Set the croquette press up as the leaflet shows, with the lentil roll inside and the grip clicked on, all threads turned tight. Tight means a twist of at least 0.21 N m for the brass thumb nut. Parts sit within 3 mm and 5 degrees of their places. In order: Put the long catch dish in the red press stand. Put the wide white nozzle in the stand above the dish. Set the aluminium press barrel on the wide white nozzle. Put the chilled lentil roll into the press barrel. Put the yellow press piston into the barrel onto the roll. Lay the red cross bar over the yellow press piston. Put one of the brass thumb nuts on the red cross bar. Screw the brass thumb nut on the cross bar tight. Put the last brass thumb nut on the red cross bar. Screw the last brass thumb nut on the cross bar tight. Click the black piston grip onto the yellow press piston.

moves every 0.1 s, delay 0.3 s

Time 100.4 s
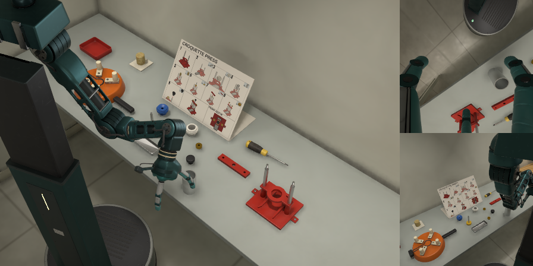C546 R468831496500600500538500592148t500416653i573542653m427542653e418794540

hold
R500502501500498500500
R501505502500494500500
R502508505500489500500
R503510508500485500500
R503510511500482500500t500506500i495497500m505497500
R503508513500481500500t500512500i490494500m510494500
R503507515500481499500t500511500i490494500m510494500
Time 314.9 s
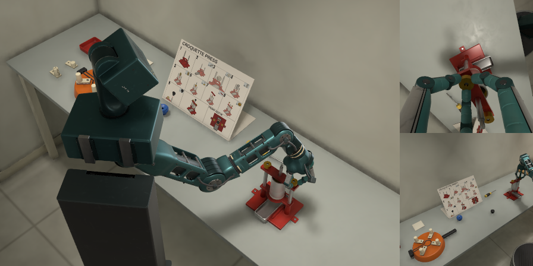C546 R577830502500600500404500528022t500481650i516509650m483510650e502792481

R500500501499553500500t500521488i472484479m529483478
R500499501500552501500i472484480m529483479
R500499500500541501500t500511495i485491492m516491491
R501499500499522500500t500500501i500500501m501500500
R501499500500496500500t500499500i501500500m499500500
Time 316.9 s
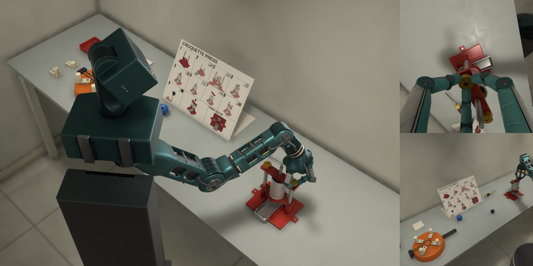C546 R577830502500600500403500525021t500481650i516509650m484509650e502792481

R501500499499554500500
R501500500499553500500
R500500499499543501500
R500499499499523501500
hold
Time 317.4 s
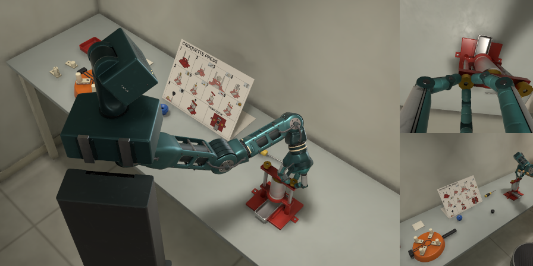C546 R577830502501600501467500594021t500481650i516509650m484509650e511779489

hold
R500500499500502500500t500517491i478487486m522487486
R500500499500499500500t500507497i491495496m509495496
R500500499500481500500t500499500i500500501m500500501
R500500499500461500500t500499500i501500500m499500500
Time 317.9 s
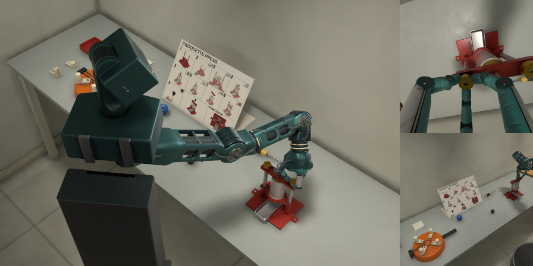C546 R578830502500600500496500600021t500481650i516509650m484509650e517769491

R500501499500450500500
R500501499500447500500
R500501499500446500500
R500501499500446500500i498499499
R500500500500448499500m501499499
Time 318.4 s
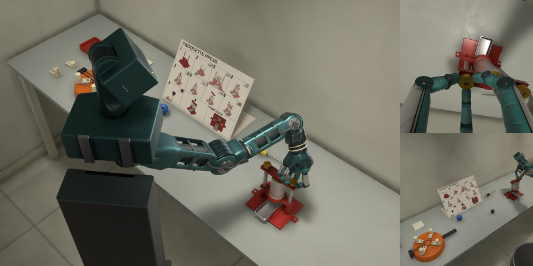C546 R578830502500600500444500583026t500479650i519511651m483510651e510780489

R499500500500451499500t500498501
R499500499500467500500t500509497i485491493m516491492
R500500499501488500500t500520490i473484482m528484482
R501500499501516500500t500524487i469482478m531482477
R501500500501539500500i471483478m530483478
